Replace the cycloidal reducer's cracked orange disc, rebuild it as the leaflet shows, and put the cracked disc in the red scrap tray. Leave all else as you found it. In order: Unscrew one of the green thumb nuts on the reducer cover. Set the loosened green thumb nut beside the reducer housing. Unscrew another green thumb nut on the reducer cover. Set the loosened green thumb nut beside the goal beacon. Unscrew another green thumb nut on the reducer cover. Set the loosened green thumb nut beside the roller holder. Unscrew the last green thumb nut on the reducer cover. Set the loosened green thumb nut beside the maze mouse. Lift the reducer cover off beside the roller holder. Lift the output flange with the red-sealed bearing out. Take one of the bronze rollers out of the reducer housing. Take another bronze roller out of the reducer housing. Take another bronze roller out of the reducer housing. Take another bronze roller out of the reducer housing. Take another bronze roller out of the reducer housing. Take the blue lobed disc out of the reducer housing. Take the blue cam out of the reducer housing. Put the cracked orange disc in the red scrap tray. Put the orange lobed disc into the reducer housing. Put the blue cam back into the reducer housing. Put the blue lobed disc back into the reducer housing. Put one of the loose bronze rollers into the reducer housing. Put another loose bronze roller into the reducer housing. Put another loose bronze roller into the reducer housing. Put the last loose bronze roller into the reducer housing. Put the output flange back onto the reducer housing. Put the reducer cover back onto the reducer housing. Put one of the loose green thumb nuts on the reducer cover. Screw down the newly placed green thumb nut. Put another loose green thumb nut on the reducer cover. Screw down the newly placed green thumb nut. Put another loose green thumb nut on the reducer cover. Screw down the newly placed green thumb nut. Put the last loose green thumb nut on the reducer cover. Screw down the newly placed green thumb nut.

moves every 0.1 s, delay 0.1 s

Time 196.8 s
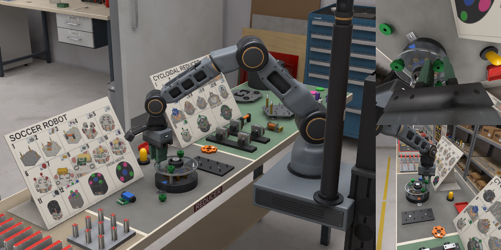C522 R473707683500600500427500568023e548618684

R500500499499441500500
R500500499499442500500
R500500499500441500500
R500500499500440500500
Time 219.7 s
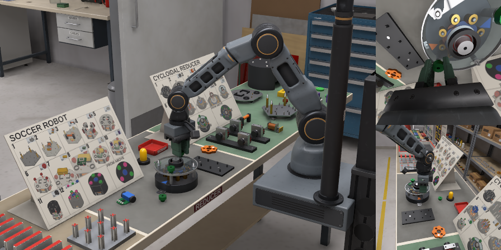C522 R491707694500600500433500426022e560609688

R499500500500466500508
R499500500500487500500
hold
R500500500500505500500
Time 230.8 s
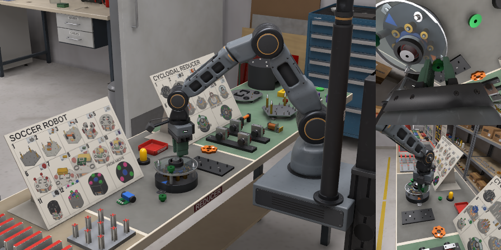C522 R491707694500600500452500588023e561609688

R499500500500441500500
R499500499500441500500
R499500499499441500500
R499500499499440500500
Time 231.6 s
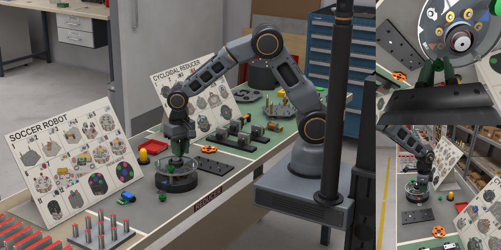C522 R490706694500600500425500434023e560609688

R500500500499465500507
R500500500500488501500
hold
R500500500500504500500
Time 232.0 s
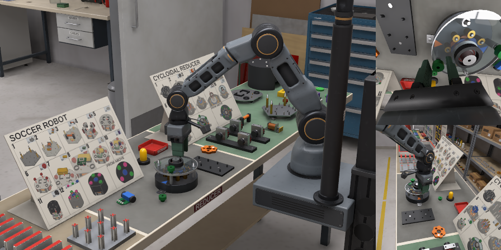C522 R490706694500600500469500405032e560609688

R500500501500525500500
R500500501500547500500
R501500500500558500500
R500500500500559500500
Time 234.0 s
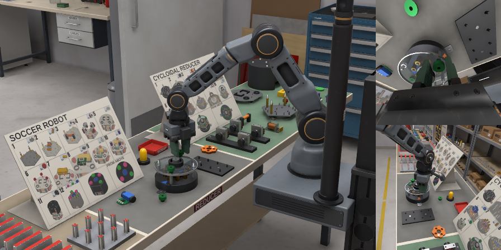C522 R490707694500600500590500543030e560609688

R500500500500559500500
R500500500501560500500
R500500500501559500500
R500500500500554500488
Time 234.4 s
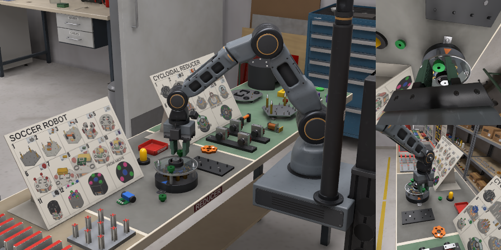C522 R490707694500600500590500457030e560609688

R501499500500533500500
R500499500500512500500
R500500500
hold
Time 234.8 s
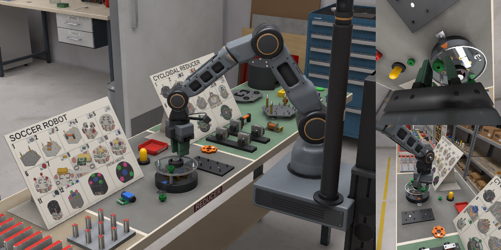C522 R490706694500600500556500417030e560609688

hold
hold
hold
R500500501500475500500
R500500501500450500500
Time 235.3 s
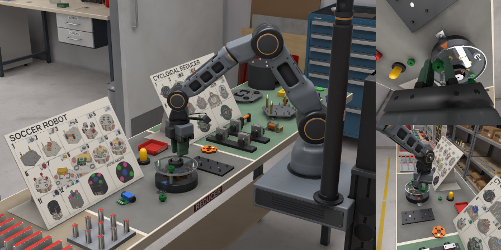C522 R490706694500600500556500417024e560609688

R500500501500441500500
R500500501499441500500
R500500501499441500500
R500500501500440500500
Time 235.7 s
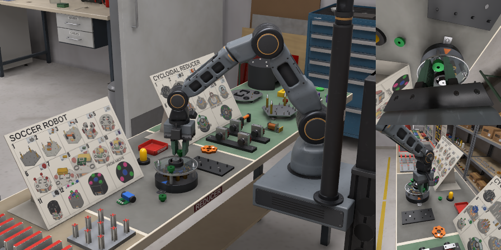C522 R491706694500600500599500483024e560609688

R499500501500441500500
R499500501499441500500
R499500501499441500500
R499500501500441500500
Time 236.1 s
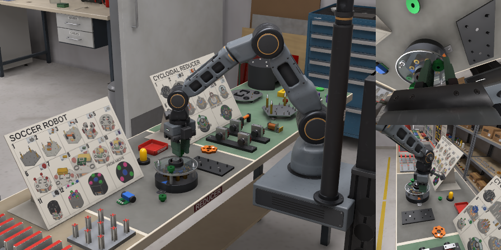C522 R491706694500600500574500567024e560609688

R499500501500440501500
R498500500499441501500
R498500500499440500500
R498500500499440500500
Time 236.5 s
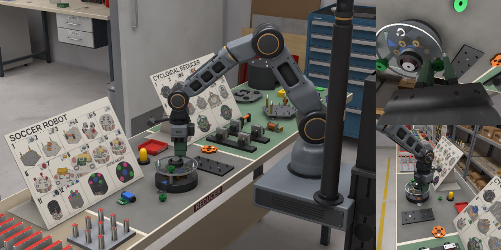C522 R491706694500600500495500600024e561609688

R498500500499440500500
R499500500499440501500
R499500499499439501500
R499500499499440500500
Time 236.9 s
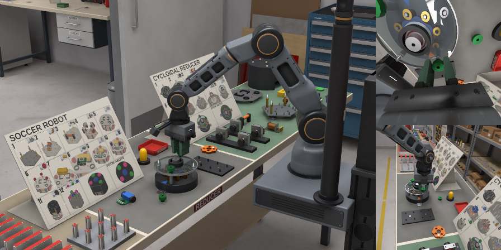C522 R491706694500600500419500559024e561609688

R499500500499441500500
R499500500499441500500
R500500499500441500500
R500500499500440500500
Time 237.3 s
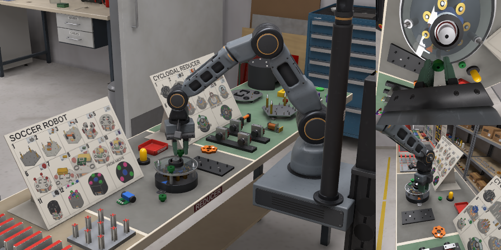C522 R490706694500600500404500473024e560609688

R500500500499441500500
R500500500499446500500
R500499500499466500500
R500498500
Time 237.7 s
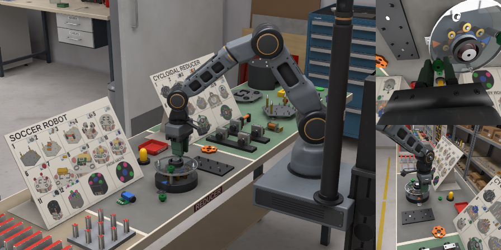C522 R490706694500600500458500409024e560609688

R500498500500498500500
hold
R500500500
hold
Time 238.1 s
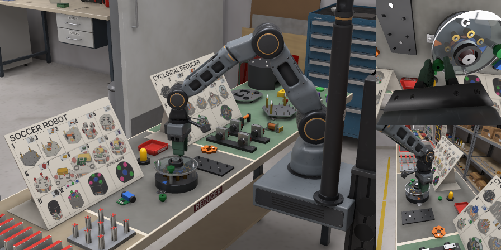C522 R490706694500600500469500405024e561609688

R500499501500501500500
R500490501500504500500
R499481503500510500500
R498482508500528500500
R496490512500547500500
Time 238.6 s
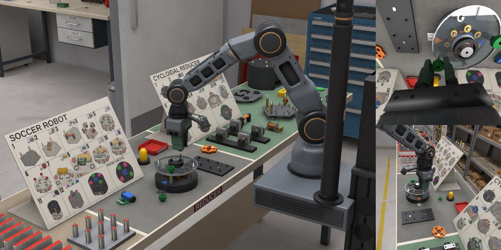C522 R490700695500600500457500410024e562608688

R496497514500555500500
R496501514501555500500
R496504515501556500500
R495506515501556500500
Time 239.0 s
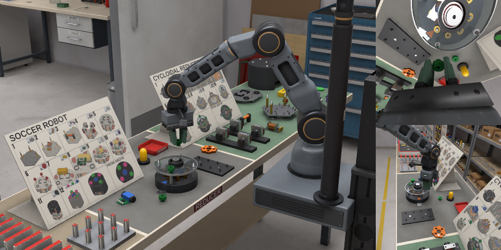C522 R488700701500600500405500470024e562608690

R495508515501557500500
R496511514500557500500
R496514514500556500500
R495517515501557500500
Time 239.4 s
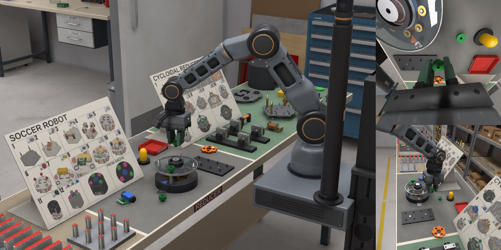C522 R486704708500600500415500553024e559610693

R495524515501556500500
R496531514500554500500
R497535510500542500500
R498533506501526500500
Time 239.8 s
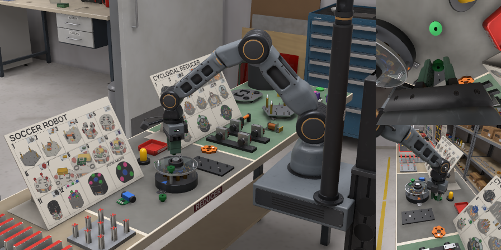C522 R484715714500600500479501598024e552615697

R500526503501513500500
R500516501
R500508500
hold
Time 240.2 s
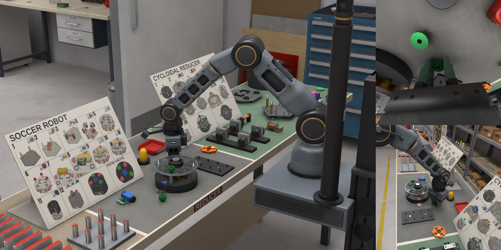C522 R484725715500600500497500600024e547620699

hold
R500502500500500500510
R500502500500500500509
hold
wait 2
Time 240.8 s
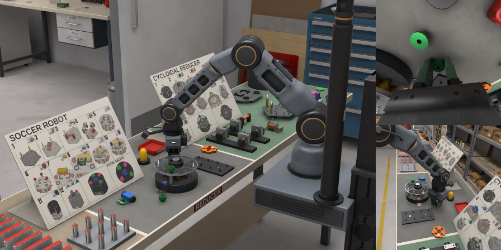C522 R484725715500600500497500600032e547620699

hold
R500495500
R500486500
R500475498500503500500
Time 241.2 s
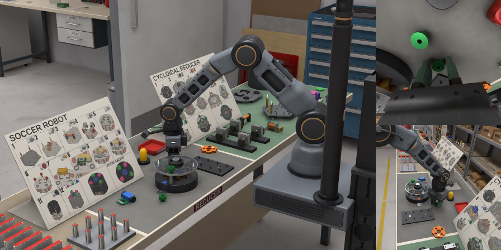C522 R484724715500600500497500600033e547620699

R500466495500508500500
R500461487500521500500
R500460476500538500500
R500464468500550500500
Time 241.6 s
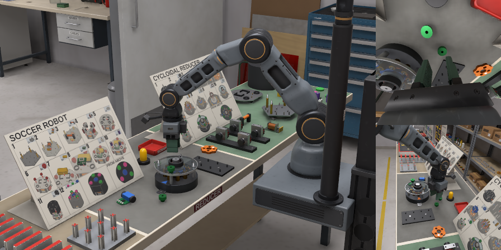C522 R484709711500600500521500598033e553614696

R499472466500554500500
R499480465500556500500
R500486466500555500500
R500490466500556500500
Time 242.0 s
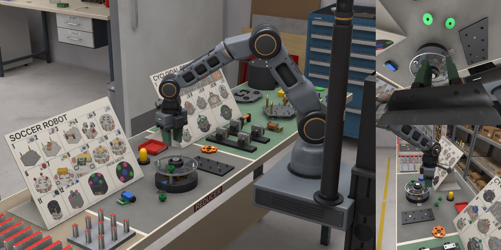C522 R484697696500600500585500552033e559610689

R499493466500556500500
R499496465500556500500
R500499466500555500500
R500503467500555500500
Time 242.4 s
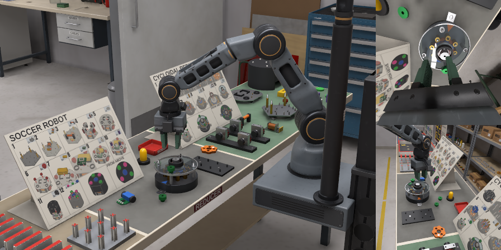C522 R484695681500600500596500471033e561608684

R499509466500556500500
R499515470500548500500
R500519479500534500500
R500517488500520500500
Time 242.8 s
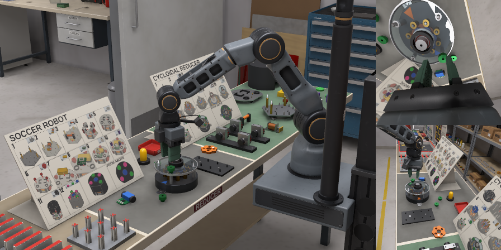C522 R483699667500600500550500413033e558610679

R500508496500508500500
hold
hold
R500500500
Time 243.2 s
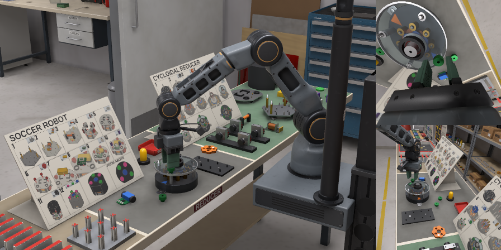C522 R484703665500600500539500408033e556611677

hold
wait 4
R500509500
R500517500
R500513500
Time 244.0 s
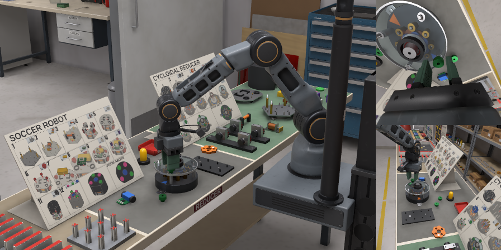C522 R484706665500600500539500408033e556612677

R500503500500500501485
hold
R500500500
hold
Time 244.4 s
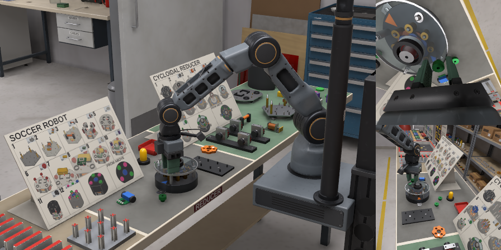C522 R483708665500600500539500408033e555613677

hold
hold
R500500500500496500500
R500500500499475500500
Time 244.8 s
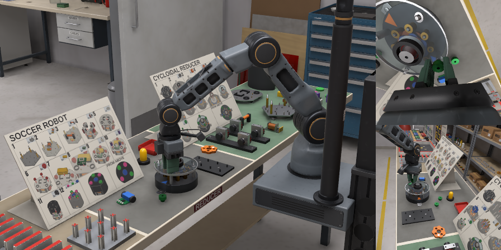C522 R483708665500600500540500408023e555613677

R500499500499453500500
R500499500500443500500
R500499500500441500500
R500499500500441500500
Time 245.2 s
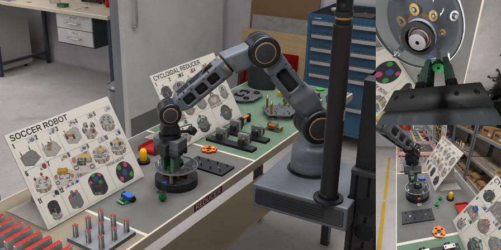C522 R483708665500600500589500455022e555613677

R500499500500441500500
R500499500500441500500
R500499500500441500500
R500499500500441499500
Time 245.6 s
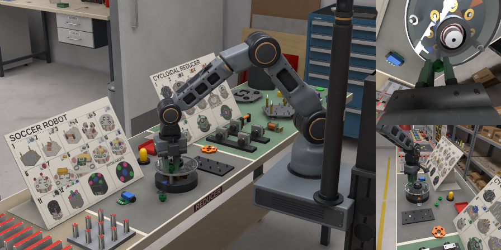C522 R484708665499600500591500542022e555613677

R500499500499441499500
R500499500499441500500
R500499500500441500500
R500499500500441500500
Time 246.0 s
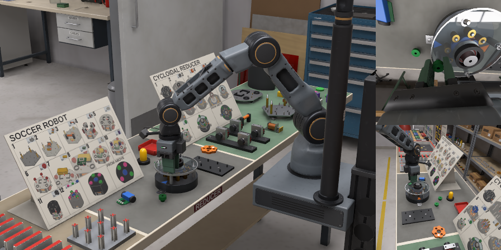C522 R484708665500600500525500597022e555613677

R500499500500441500500
R500499500499441500500
R500499500499441500500
R500499500499442500500
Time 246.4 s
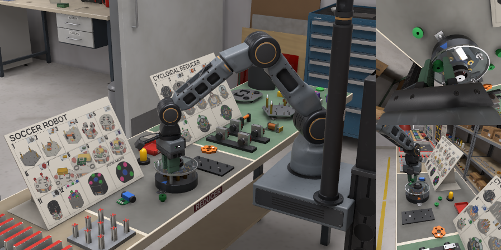C522 R484708665500600500440500580022e555613677

R500499500499440500500
R500499500499440500500
R500500500500441500500
R500499500500442500500
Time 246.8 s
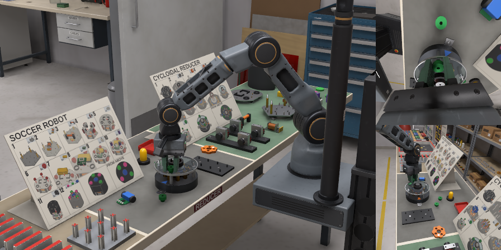C522 R484707665500600500400500503022e555613677

R500499500500441500500
R500499500499441500500
R500499500499442499500
R500499500500442500500
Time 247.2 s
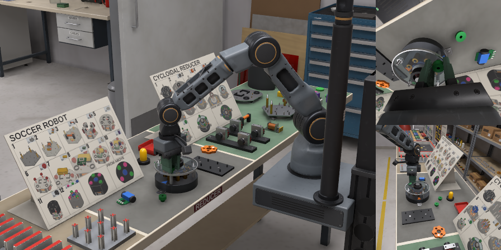C522 R483707665500600500435500424022e555613677

R500499500500444500510
R501499500500465500508
R501500500500488500500
hold
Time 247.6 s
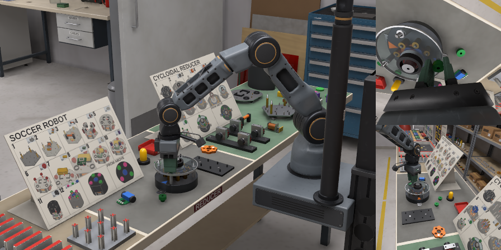C522 R483707665500600500493500400022e555613677

hold
hold
R500500500500505500500
R500499500500525500500
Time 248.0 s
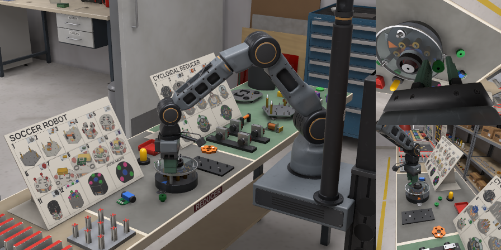C522 R484707665500600500493500400032e555613677

R500499500500547500500
R500500501500557500500
R500500501500559500500
R500500500501559500500
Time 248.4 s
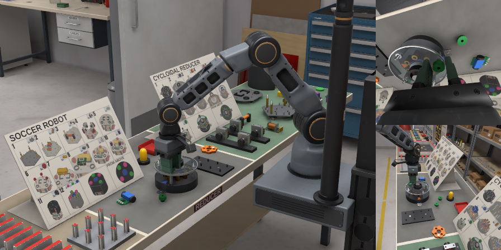C522 R484707665500600500430500428030e555613677

R500500500501559500500
R500500500500559500500
R500500500500559500500
R500500500501558500500
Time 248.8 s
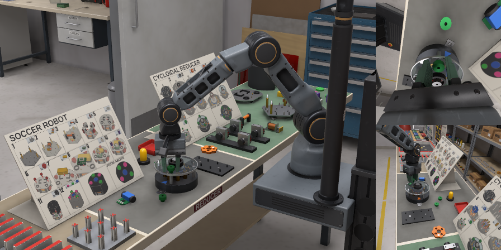C522 R484707665500600500400500510030e555613677

R500500500501559500500
R500500500500559500500
R500500500500559500500
R500500500500559500500
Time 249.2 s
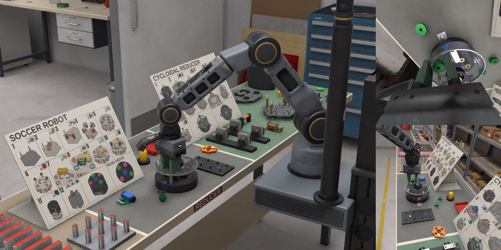C522 R484707665500600500445500583030e555613677

R500500500500559500500
R500500500500559500500
R500500500501558500500
R500500500501558500500
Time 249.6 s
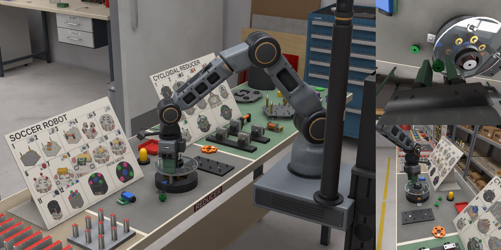C522 R484707665500600500531500595030e555613677

R500500500500559500500
R500500500500560500500
R500500500500560500500
R500499500500559500500
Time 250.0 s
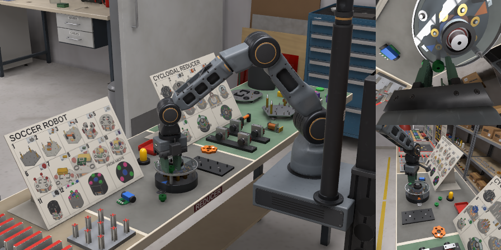C522 R484707665500600500593500536030e555613677

R500499501501558500500
R500500500501558500500
R500500500500555500488
R500500500500535500500
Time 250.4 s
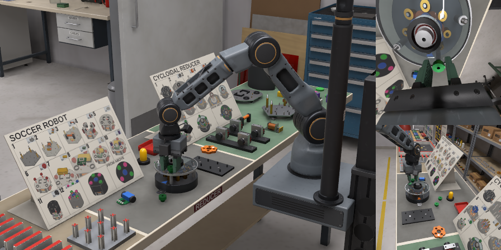C522 R484707665500600500587500451030e555613677

R500500500500512500500
hold
R500500500500500500500
hold
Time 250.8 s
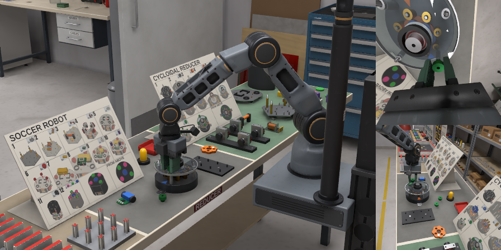C522 R483707665500600500575500434023e555613677

hold
hold
R500500500500475500500
R500500500500450500500
R500500500500442500500
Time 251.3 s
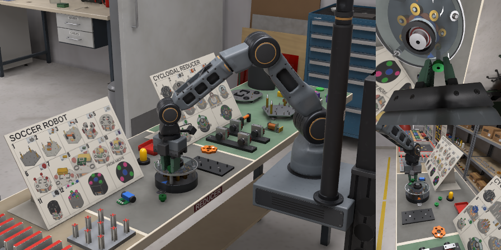C522 R483707665500600500590500455023e555613677

R500500500499441500500
R500500500499441500500
R500500500499441500500
R500500500500442500500
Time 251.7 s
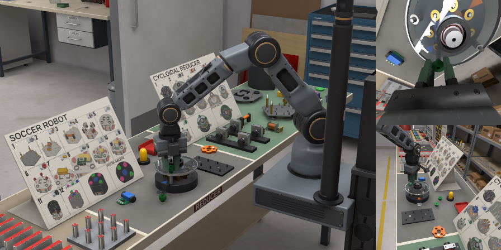C522 R484707665500600500591500541023e555613677

R500500500500441500500
R500500500500441500500
R500500500499441500500
R500500500499441500500
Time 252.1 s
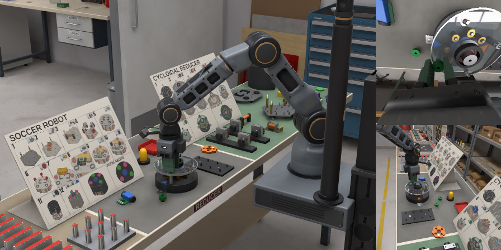C522 R484707665500600500525500597023e555613677

R500500500500440500500
R500500500500440500500
R500500500500442500500
R500500500500442500500
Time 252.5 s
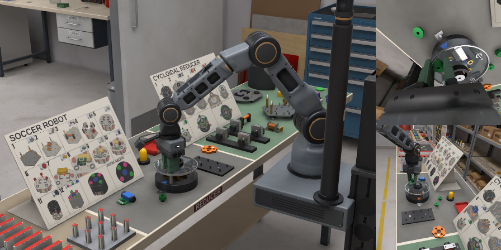C522 R484707665500600500440500580023e555613677

R500500500499440500500
R500500500499440500500
R500500500500441500500
R500500500500441500500
